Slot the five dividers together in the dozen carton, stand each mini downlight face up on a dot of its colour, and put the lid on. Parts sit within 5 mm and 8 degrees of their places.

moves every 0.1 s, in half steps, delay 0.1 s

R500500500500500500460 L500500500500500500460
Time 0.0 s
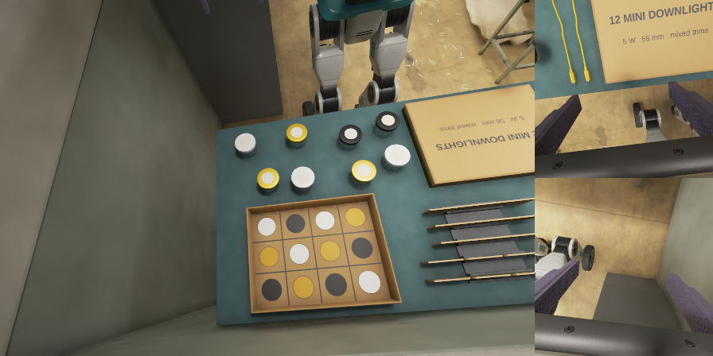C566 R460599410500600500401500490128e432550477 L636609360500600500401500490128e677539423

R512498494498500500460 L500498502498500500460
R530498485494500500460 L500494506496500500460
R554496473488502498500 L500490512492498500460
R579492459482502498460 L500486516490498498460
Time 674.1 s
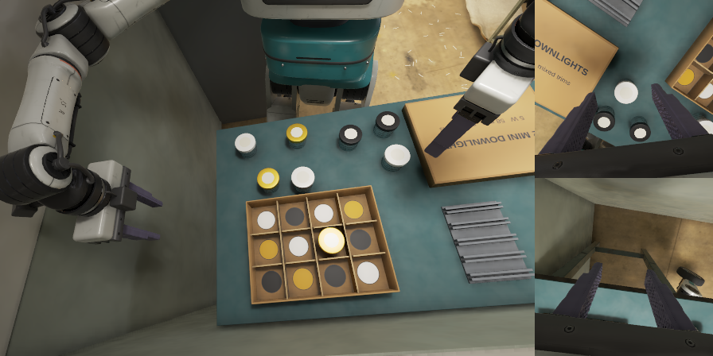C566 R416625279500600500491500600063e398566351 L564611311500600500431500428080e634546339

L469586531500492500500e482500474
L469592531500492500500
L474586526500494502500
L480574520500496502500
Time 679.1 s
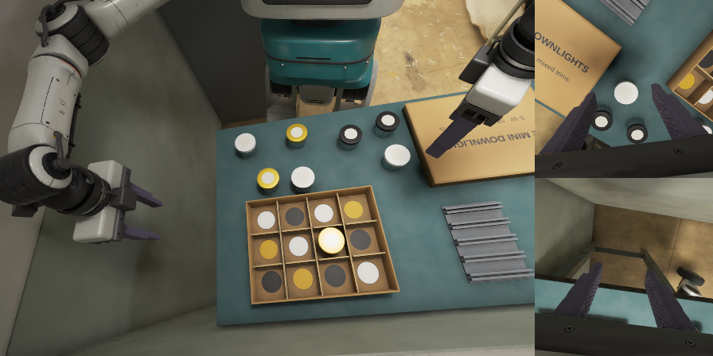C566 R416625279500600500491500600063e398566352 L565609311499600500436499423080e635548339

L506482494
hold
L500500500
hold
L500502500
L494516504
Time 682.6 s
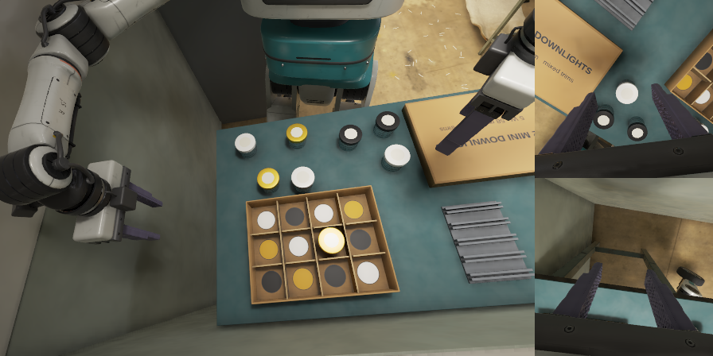C566 R416625279500600500491500600063e398566352 L566606310500600500436500423080e635546340

L486534510
L478554518
L470570525e488502480
L466584529500498500500e479502470
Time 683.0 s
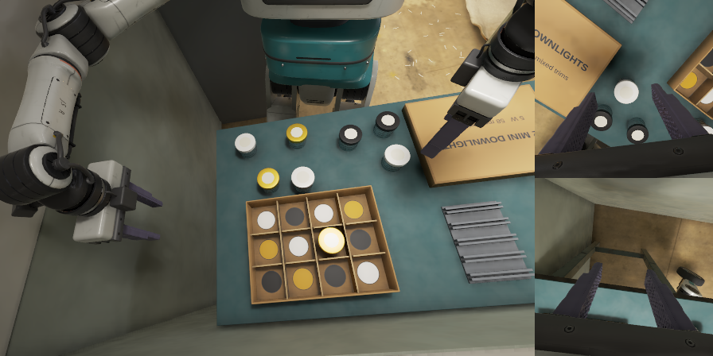C566 R416625279500600500491500600063e398566351 L563615313500600500436500423080e634547338

L464590529e475506462
L470586525e473512462
L480574518e479514470
L488556510
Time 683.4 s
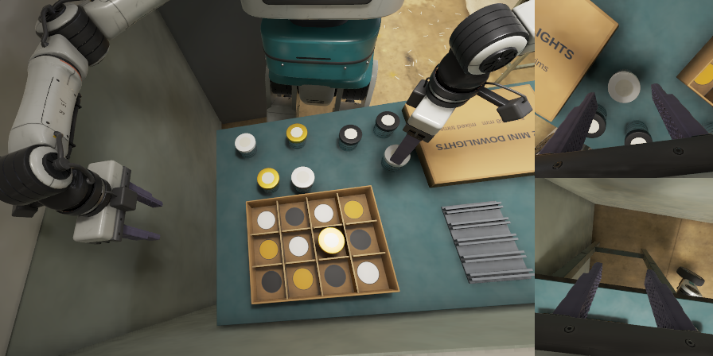C566 R416625279500600500491500600063e398566351 L556634319501600500437501423080e628548330

L494538504
L498520502
L500506500
hold
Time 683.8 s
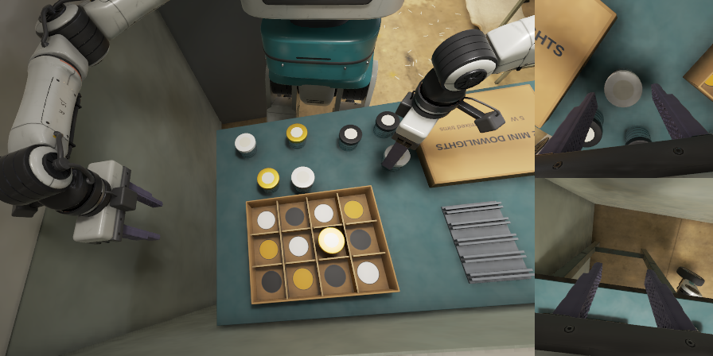C566 R416625279500600500491500600063e398566351 L555641320501600500437500423080e626551327

hold
L504484496
L510466490
L518446484
L524430480
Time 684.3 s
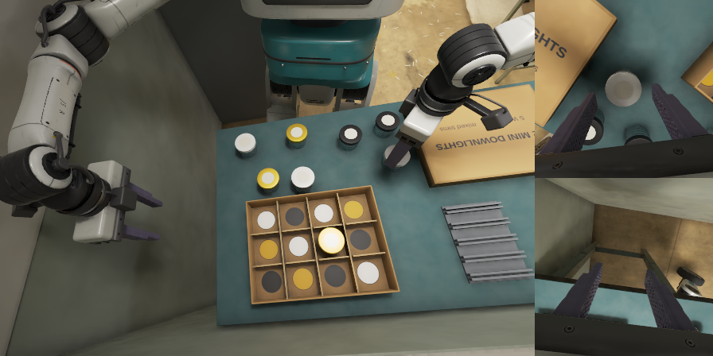C566 R416625279500600500491500600063e398566351 L556637319500600500437500423080e628550329

L530414475
L532406473e525484538
L530412477e514484528
L524426480e508486518
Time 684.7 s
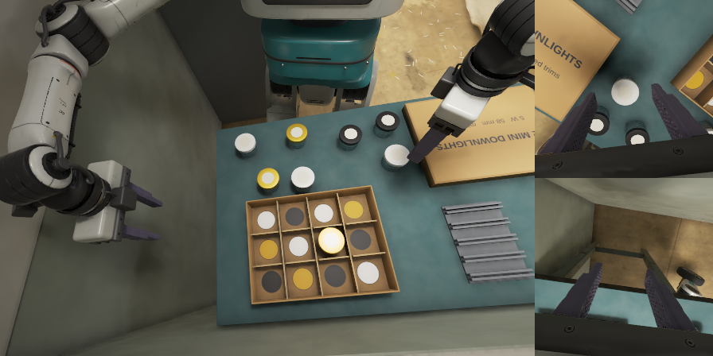C566 R416625279500600500491500600063e398566352 L562619314500600500437500423080e634548337

L518446484e502488510
L512464490
L506482496
hold
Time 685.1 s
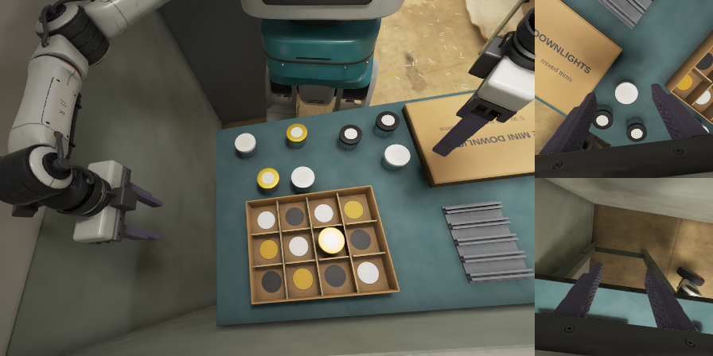C566 R416625279500600500491500600063e398566352 L566606310500600500437500423080e635546340

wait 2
L500500500
L500502500
L494514504
L486532510
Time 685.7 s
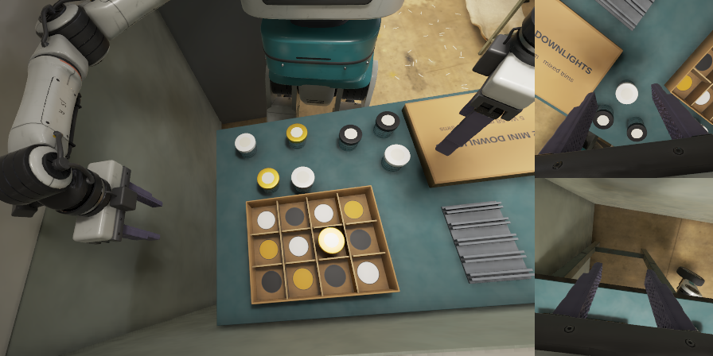C566 R416625279500600500491500600063e398566351 L566606310500600500437500423080e635546340

L478554518
L470570525
L466584529e484504472
L466592529500502502500e475506466
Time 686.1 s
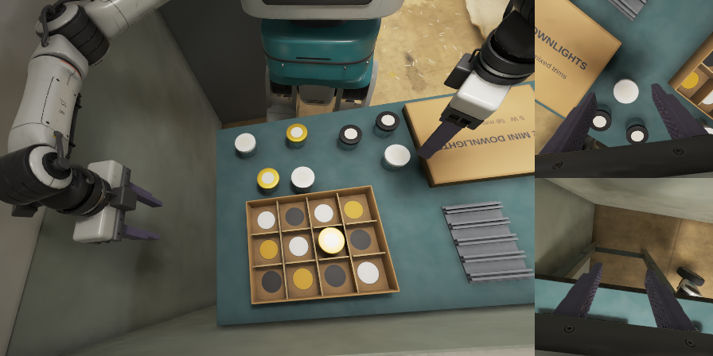C566 R416625279500600500491500600063e398566351 L562617314501600500437500423080e633547337

L472586524e475510466
L478574518
L488556510
L494538504
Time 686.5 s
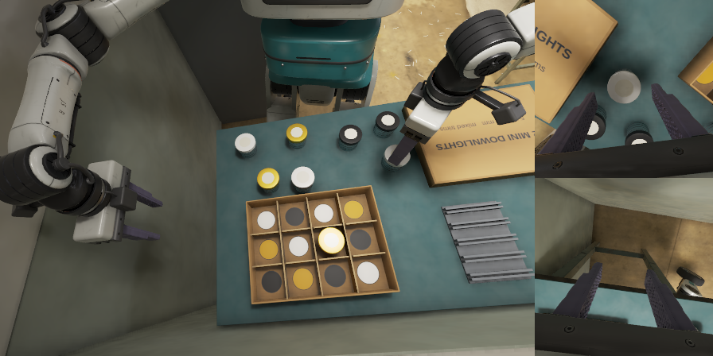C566 R416625279500600500491500600063e398566351 L556636319500600500436500423080e627549329

L498518500
hold
L500500500
hold
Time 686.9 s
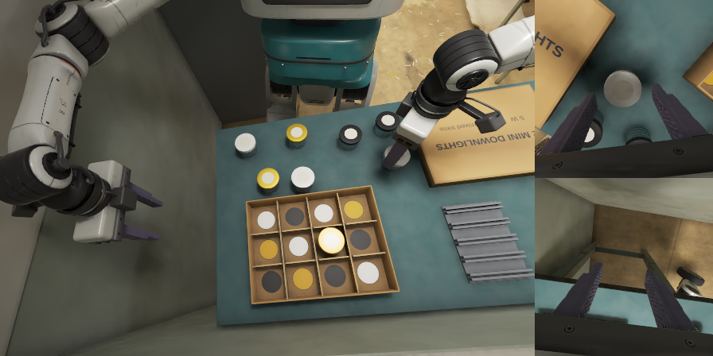C566 R416625279500600500491500600063e398566351 L555641320500600500436500423080e626550327

L502498500
L506486496
L510468492
L516446486
L524430480
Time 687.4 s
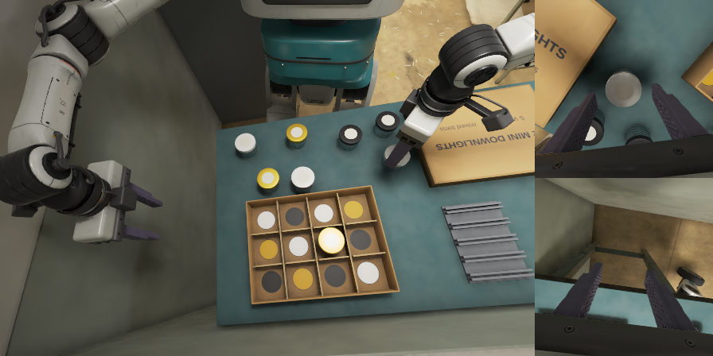C566 R416625279500600500491500600063e398566352 L556637319500600500436500423080e628550329

L530414475
L532406473e519482536
L530412475
L526426480
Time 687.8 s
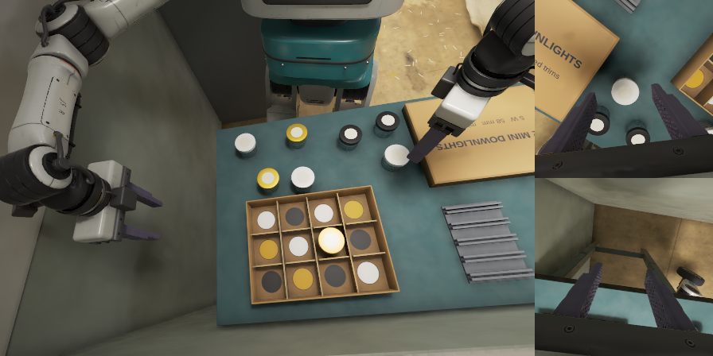C566 R416625279500600500491500600063e398566352 L562619314499600500436499423080e634548338

L518446486
L512464490
L506482494
hold
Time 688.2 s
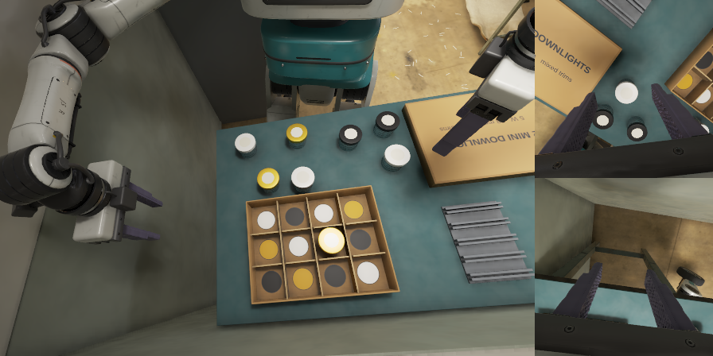C566 R416625279500600500491500600063e398566352 L566606310499600500436499423080e635546341

L500500500
hold
L498502500
L494516504
L488532512
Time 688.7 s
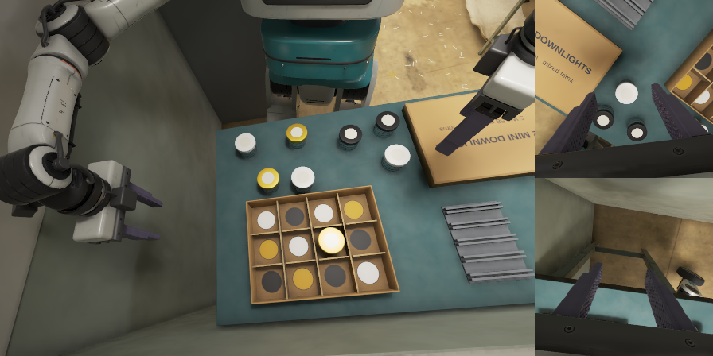C566 R416625279500600500491500600063e398566351 L566606310500600500436500423080e635546340

L478552518
L470570525e484500478
L466586529e477502470
L464592529e473506462
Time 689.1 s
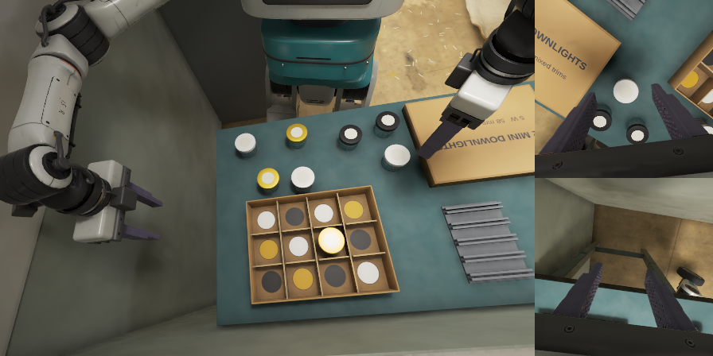C566 R416625279500600500491500600063e398566351 L562617314500600500436500423080e633547337

L470586525e471510462
L480574518
L488556510
L494538504
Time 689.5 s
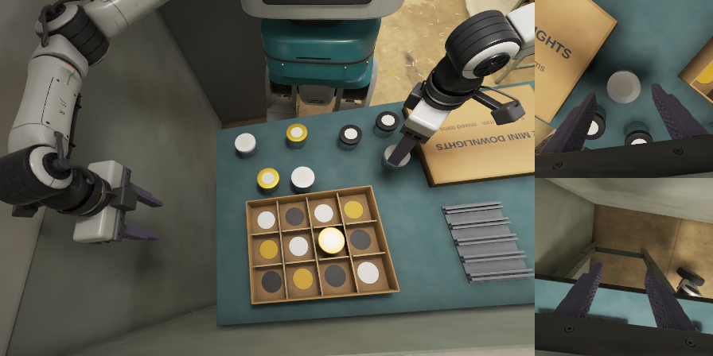C566 R416625279500600500491500600063e398566351 L556636319500600500436500423080e627548329

L498518502e498516494
L500506500
hold
hold
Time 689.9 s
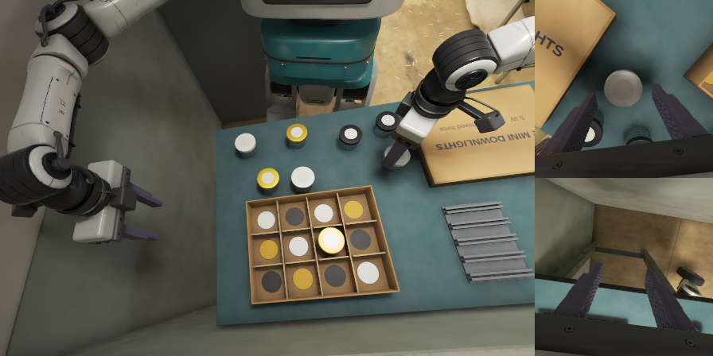C566 R416625279500600500491500600063e398566352 L555641320500600500436500423080e626551327

L504484496
L510466490
L518446486
L524430482
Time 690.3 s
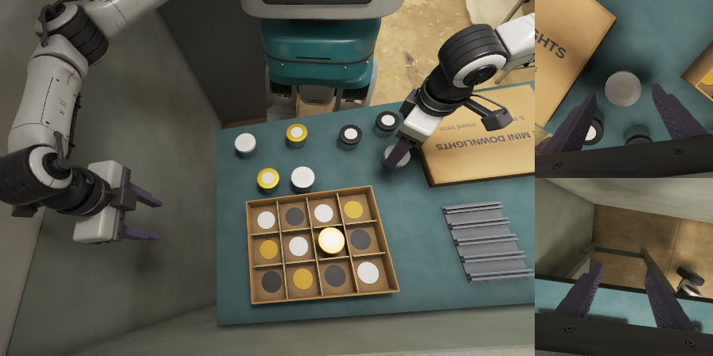C566 R416625279500600500491500600063e398566352 L556637319500600500436500423080e628551329

L530414475
L532406473502500498500
L530412475e510482524
L526424480e508482520
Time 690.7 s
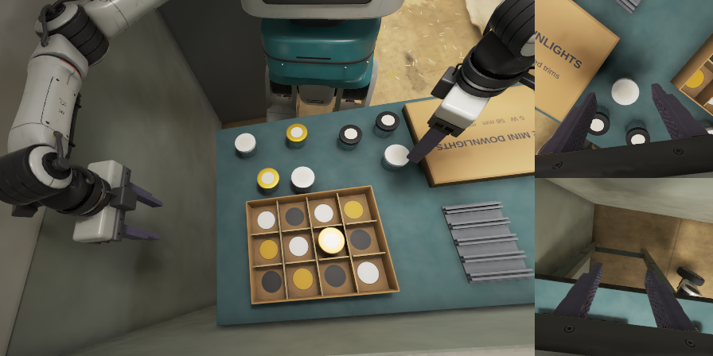C566 R416625279500600500491500600063e398566352 L562619314500600500436500423080e634549337

L518444486
L512464490
L506482494
hold
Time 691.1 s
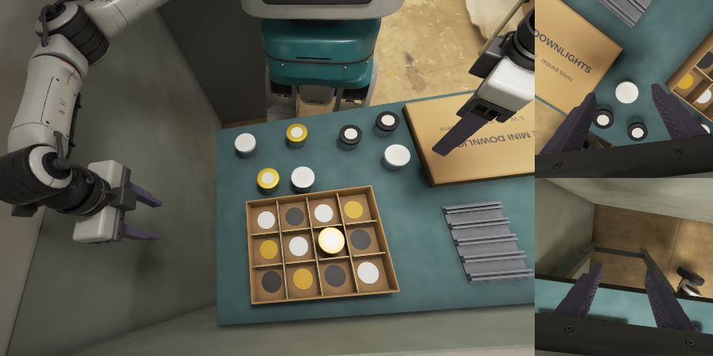C566 R416625279500600500491500600063e398566352 L566606311500600501436500423080e635546340

hold
hold
L494516504
L486534512
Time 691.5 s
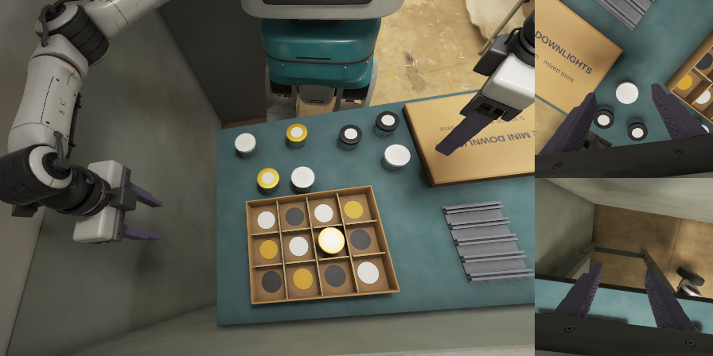C566 R416625279500600500491500600063e398566352 L566606310500600500436500423080e635546340

L478554518
L470570525
L466584529e484504474
L466592529e475504466
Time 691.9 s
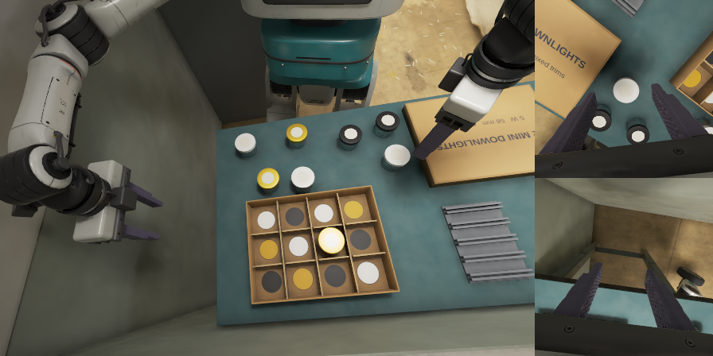C566 R416625279500600500491500600063e398566352 L561619315501600501436501423080e633548337

L470586525
L478574518
L488556510
L494538504
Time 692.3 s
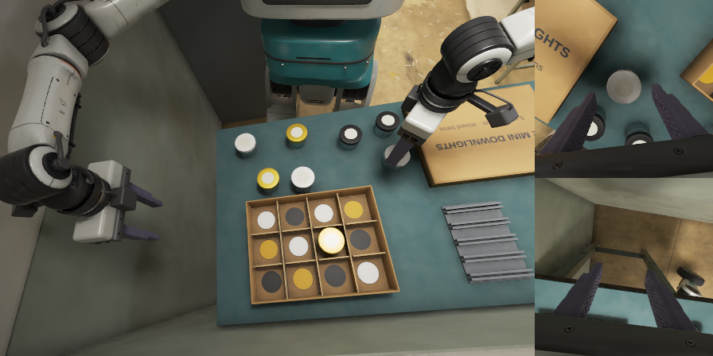C566 R416625279500600500491500600063e398566351 L555637320501600501436501423080e627550329

L498520502
hold
hold
hold
L504484494
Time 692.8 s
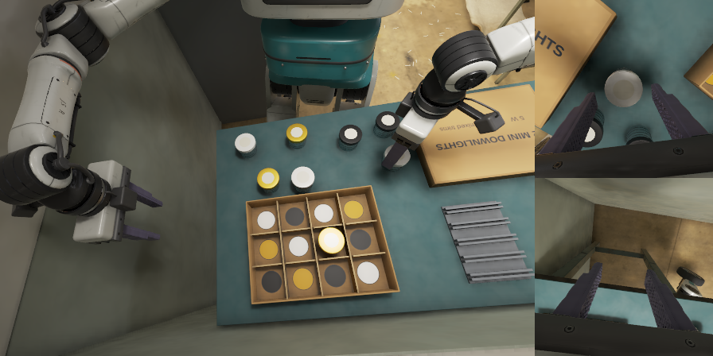C566 R416625279500600500491500600063e398566351 L555641320500600501436501423080e626552327

L510466490
L518446486
L524430482e527484536
L530414475e527482540
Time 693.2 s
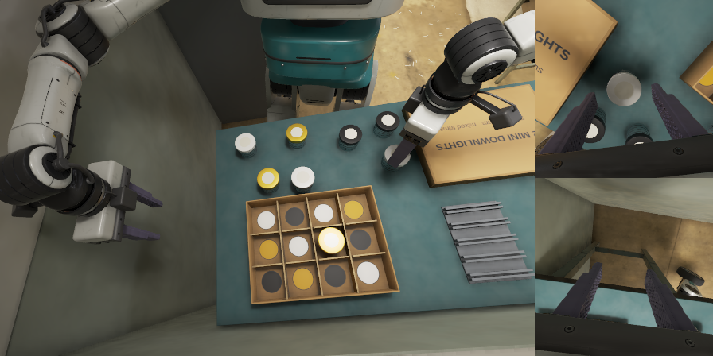C566 R416625279500600500491500600063e398566352 L557634318500600500436500423080e629551331

L532406473e523486536
L530412475500500500500e514488528
L526426478
L518444484
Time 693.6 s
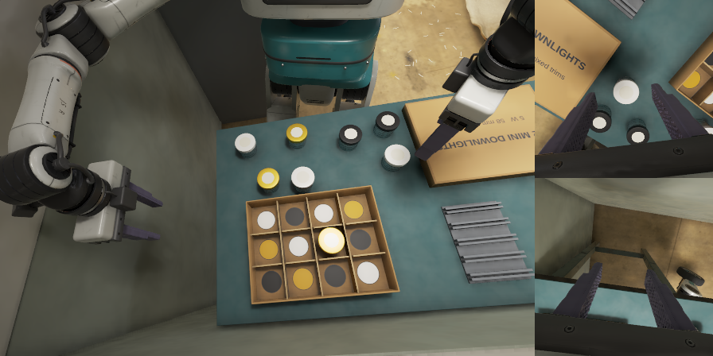C566 R416625279500600500491500600063e398566352 L563615313499600500436500423080e634548339

L512464490
L506482494
hold
hold
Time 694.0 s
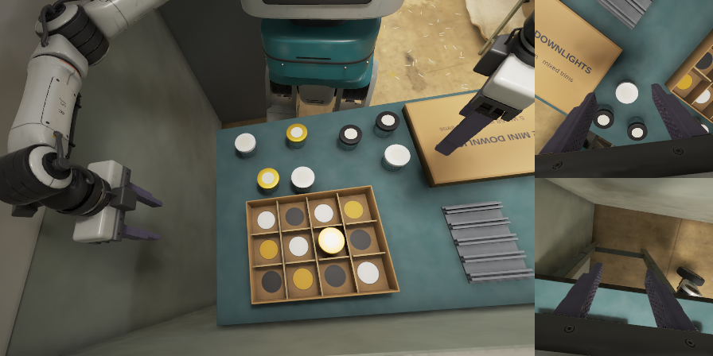C566 R416625279500600500491500600063e398566352 L566606310500600500436500423080e635546340

hold
L494516506
L486534512
L478554518
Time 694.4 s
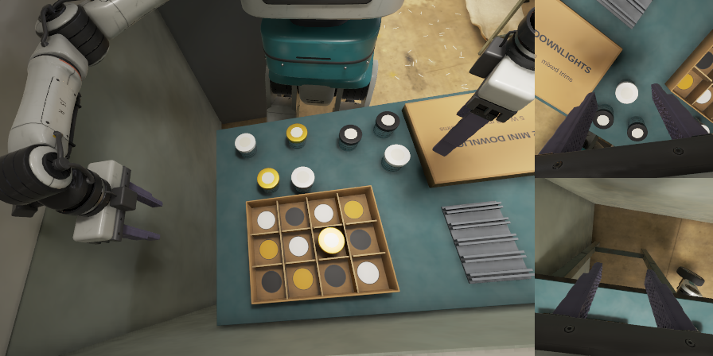C566 R416625279500600500491500600063e398566352 L565608311500600500436500423080e635546340

L470570525
L466584529e480502472
L464590529
L470586525
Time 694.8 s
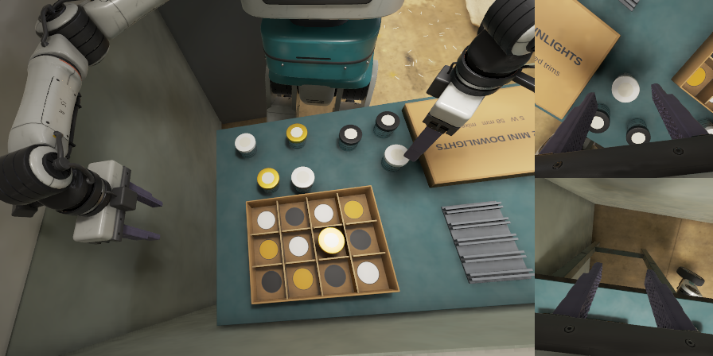C566 R416625279500600500491500600063e398566352 L559624316500600500436501423080e632547335

L478574518
L488556510
L494538504
L498520502
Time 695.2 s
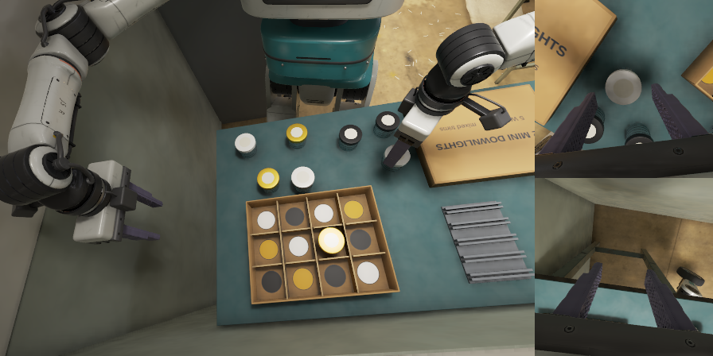C566 R416625279500600500491500600063e398566351 L555639320500600500436501423080e627551328

hold
L500500500
hold
L502496498
L506484496e506490510
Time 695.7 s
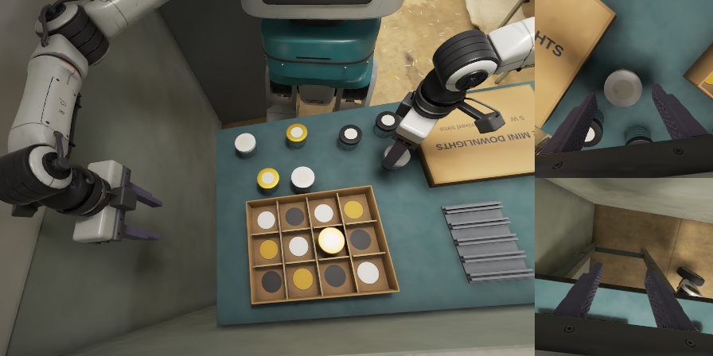C566 R416625279500600500491500600063e398566352 L555641320500600500436500423080e626552327

L510468492
L518448486
L524430480
L528414476
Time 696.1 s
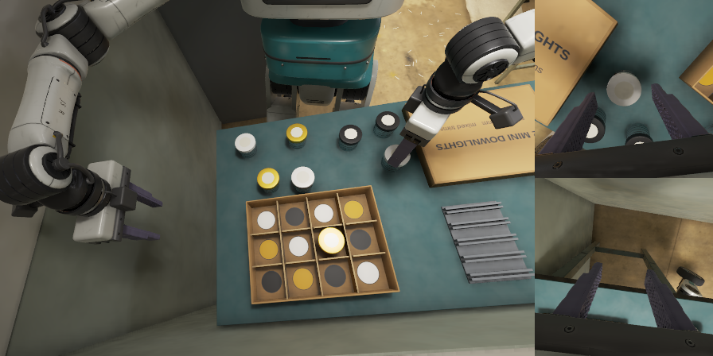C566 R416625279500600500491500600063e398566352 L557634318500600500436500423080e629550331

L532406473
L530412475e512482528
L526426480
L518444484500498498500
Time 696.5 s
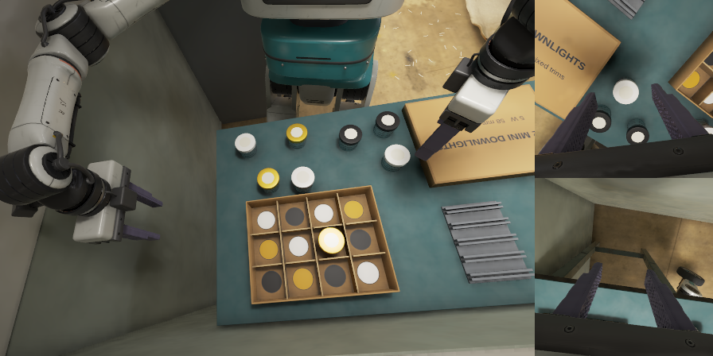C566 R416625279500600500491500600063e398566352 L563615313499600500436500423080e634548339

L512464488
L506482494
hold
hold
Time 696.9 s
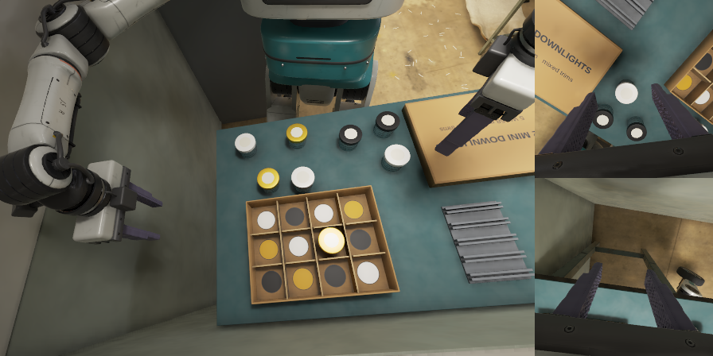C566 R416625279500600500491500600063e398566352 L566606310500600500437500423080e635546340

hold
L494516506
L486534512
L478554518
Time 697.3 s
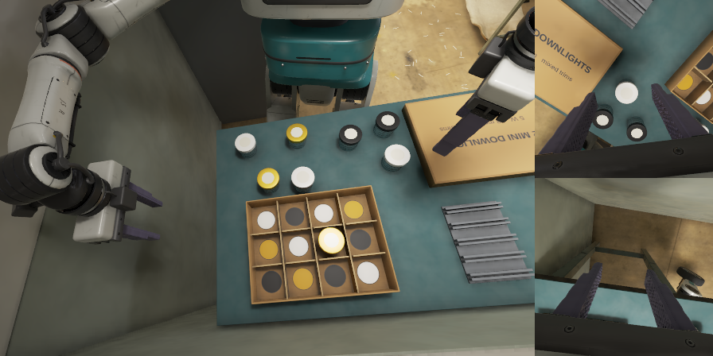C566 R416625279500600500491500600063e398566351 L565608311500600500437500423080e635546340

L470570525
L466584529e482502472
L466592529
L470586525
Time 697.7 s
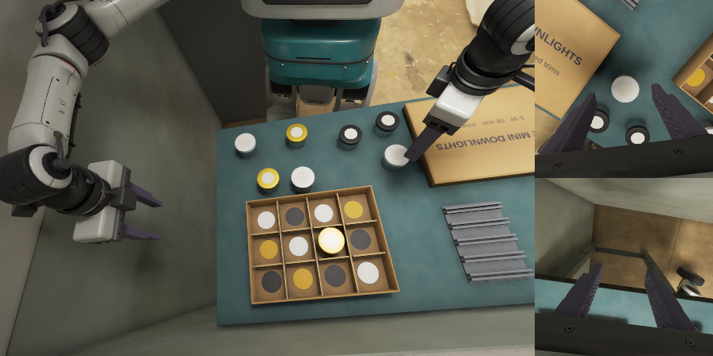C566 R416625279500600500491500600063e398566351 L559624316501600500437501423080e632547335

L478574518
L488556510
L496538504
L498518500
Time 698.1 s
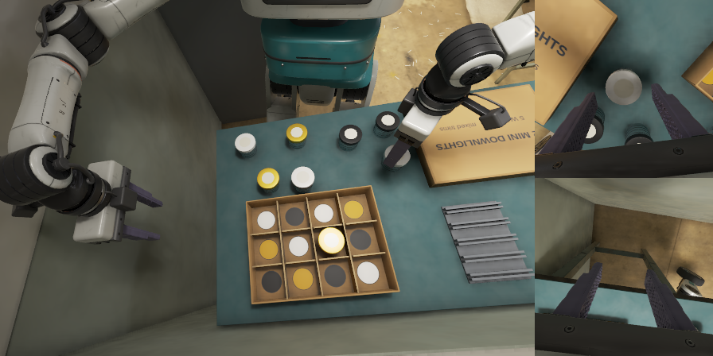C566 R416625279500600500491500600063e398566351 L555639320500600500437500423080e627550328

L500506500
hold
hold
L504484496
L510466490e512486518
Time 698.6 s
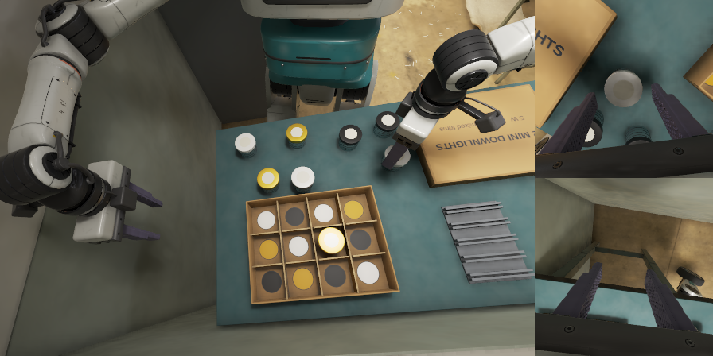C566 R416625279500600500491500600063e398566352 L555641320500600500437500423080e626551327

L518446484e521484530
L524430482e525486536
L530414477e525490538
L532406473e523488536
